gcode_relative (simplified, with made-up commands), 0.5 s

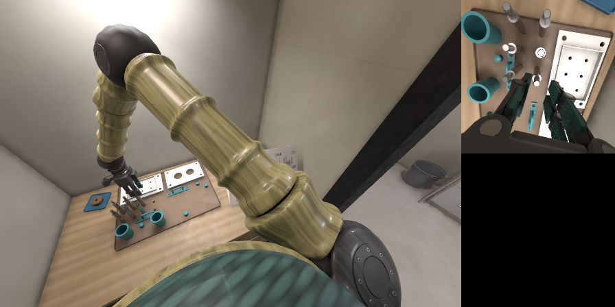R 766 87 151, 1 -2 -100, 95 -32 2, 33. Base. Head -36 43. Camera 117 -48 829, 59 -42 -68, -58 -81 0

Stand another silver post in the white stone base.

G91 G1 X-3.2 Y18.9 Z0.2 A-0.1 B0.0 C1.2 S32.8
M100 (base) 0.1 0.0 -0.3
